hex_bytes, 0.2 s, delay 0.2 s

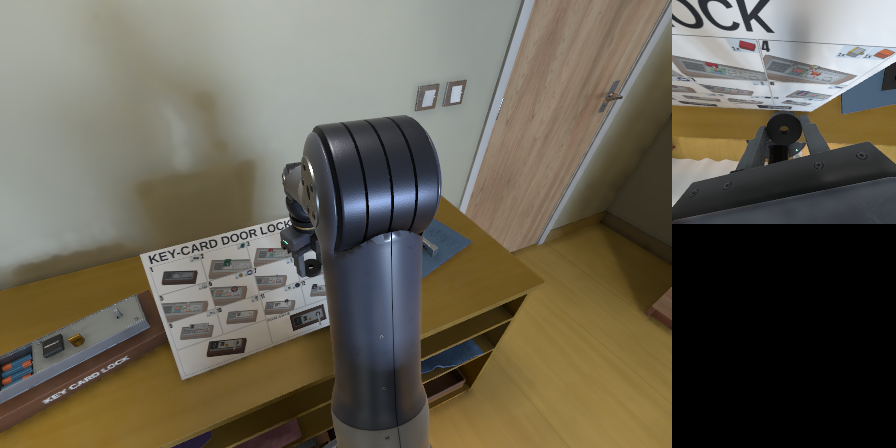R -57 534 500, 0 100 0, 73 0 68, 46. Base. Camera 734, 0 64 77, 100 0 0

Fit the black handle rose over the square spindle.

800800800800800800AB5831910801
